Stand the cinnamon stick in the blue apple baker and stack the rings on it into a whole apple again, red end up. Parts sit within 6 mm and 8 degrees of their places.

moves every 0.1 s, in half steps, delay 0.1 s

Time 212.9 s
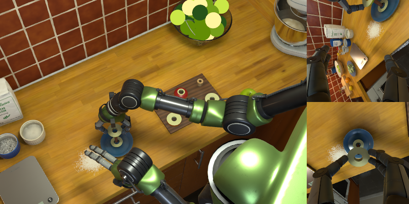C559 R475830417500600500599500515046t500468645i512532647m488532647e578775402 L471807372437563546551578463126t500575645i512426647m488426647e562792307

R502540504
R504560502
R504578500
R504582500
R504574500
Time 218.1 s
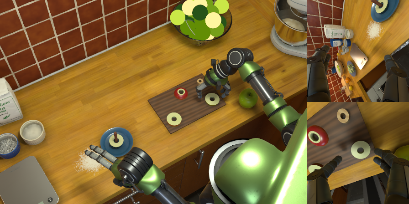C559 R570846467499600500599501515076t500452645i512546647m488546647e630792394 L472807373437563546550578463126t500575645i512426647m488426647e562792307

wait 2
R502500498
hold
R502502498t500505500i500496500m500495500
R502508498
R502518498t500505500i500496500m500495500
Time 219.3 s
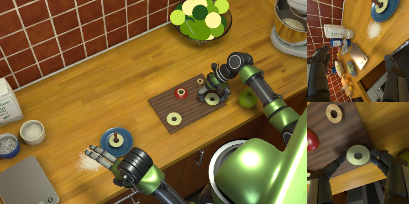C559 R571853467500600500599500515060t500461645i512539647m488538647e630792394 L472807373437563546551578463126t500575645i512426647m488426647e562792307

Rt500505500i500495500m500495500
Rt500500501i500495500m500499500
Rt500501500i500499500m500499500
Rt500505499i500497499m500496499
Rt500509498i500495499m500494499
Rt500510498i500493499m500493499
R500498498m500493499
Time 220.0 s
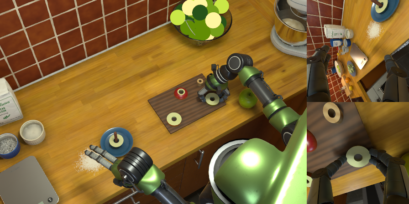C559 R571854467500600500599500515052t500465645i512534647m488534647e630792394 L472807373437563546551578463126t500575645i512426647m488426647e562792307

Ri500492499m500492499
R500496498
R502484498
R502466498
R498434496
R491406493
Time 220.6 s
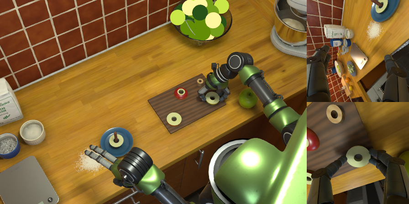C559 R571851467500600500599500515051t500466645i512534647m488533647e630792394 L472807373437563546550578463126t500575645i512426647m488426647e562792307

R470390481
R444388468
R416406453
R395428442
R380454433
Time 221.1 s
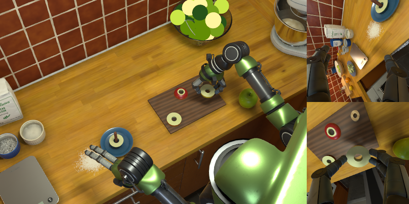C559 R561831462500600501599500515051t500466645i512534647m488533647e629792395 L472807373437562546550578463126t500575645i512426647m488426647e562792307

R373472430
R369488428
R369496428
R369502426
R369504426
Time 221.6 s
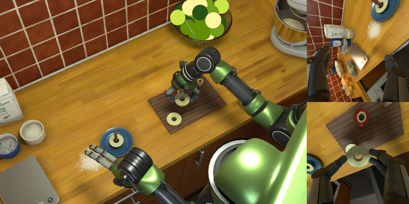C559 R535827448501600500599499515051t500466645i512534647m488533647e620791400 L472807373437563546551578463126t500575645i512426647m488426647e562792307

R369504426
R371504428
R371504428
R371504428
R369504428
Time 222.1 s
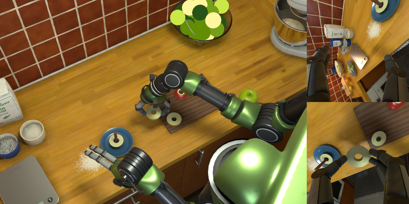C559 R508828434501600500599499515051t500466645i512534647m488533647e605788403 L471807373437563546551578463126t500575645i512426647m488426647e562792307

R371504430
R375504432
R386502437
R410502450
R438500465
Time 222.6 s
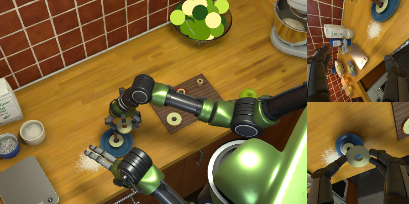C559 R482829421501600500599499515051t500466645i512534647m488533647e585779403 L471807373437563546551578463126t500575645i512426647m488426647e562792307

R466500482
hold
hold
hold
hold
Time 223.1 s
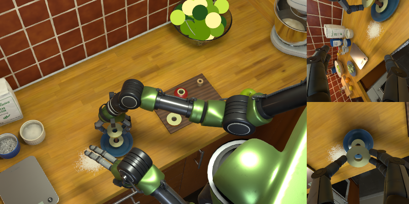C559 R476830417500600500599500515051t500466645i512534647m488533647e578775402 L471807372437563546551578463126t500575645i512426647m488426647e562792307

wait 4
R504498502
hold
hold
hold
R504504500
R504514500
R504530500
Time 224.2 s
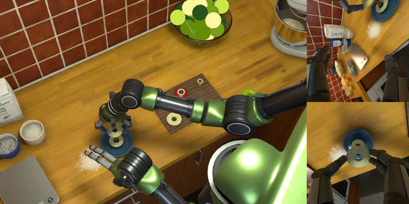C559 R476830418500600500599500515051t500466645i512534647m488533647e578775402 L471807372437563546551578463126t500575645i512426647m488426647e562792307

R504546500
R504562500
R502570500
R502566500
R504556500
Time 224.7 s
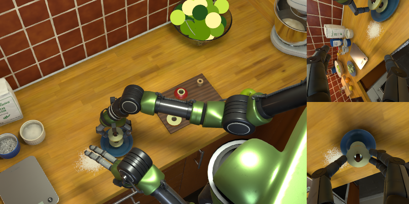C559 R476839418500600500599500515051t500466645i512534647m488533647e577774402 L471807372437563546551578463126t500575645i512426647m488426647e562792307

R504542500
R504528500
hold
hold
hold
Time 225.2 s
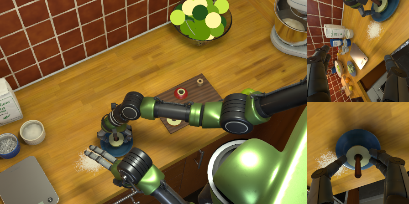C559 R476848418500600500599500515051t500466645i512534647m488533647e576773402 L471807372437563546551578463126t500575645i512426647m488426647e562792307

hold
Rt500504499i500496499m500496499
Rt500500501i500499500m500499500
Rt500499500i500502500m500502500
Rt500498500i500503500m500503500
Rt500497499i500504500m500504500
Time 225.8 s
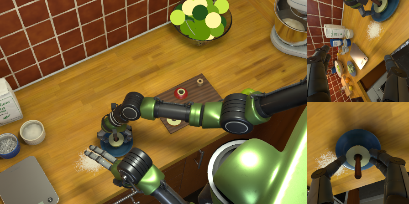C559 R476849418500600500599500515054t500464645i512535647m488535647e576773402 L471807372437563546551578463126t500575645i512426647m488426647e562792307

Rt500494500i500506500m500506500
hold
Ri500503500
hold
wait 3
R502486500t500509500i500492500m500492500
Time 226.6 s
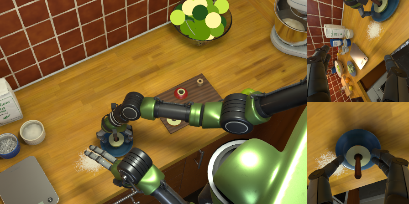C559 R476849418500600500599500515066t500458645i512541647m488541647e576773402 L471807372437563546551578463126t500575645i512426647m488426647e562792307

R502468500t500512500i500488500m500488500
R504434502t500512500i500488500m500488500
R509406505t500512500i500488500m500488500
R529394523t500512500i500487500m500488500
R555404544t500502500i500498500m500498500
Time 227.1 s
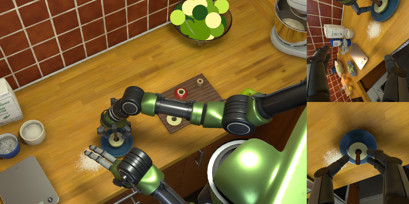C559 R476838418499600500599500515037t500473645i512527647m488527647e578775402 L471807372437563546551578463126t500575645i512426647m488426647e562792307

R582434567t500505499i500495499m500496499
R602470583t500502500i500499500m500498500
R611498592t500505499i500495499m500496499
R613514594t500502500i500497500m500498500
R613520594i500498500
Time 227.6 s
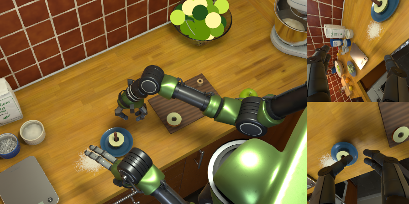C559 R493829432499600500599501515024t500479645i512520646m488521646e590782405 L471807373437563546551578463126t500575645i512426647m488426647e562792307

R615524594t500504499i500497499m500497499
R613524594t500499500i500499500m500501500
R615526594t500503499i500497499m500498499
R613526594t500499501i500500501m500499501
R613526594t500501500i500499500m500499500
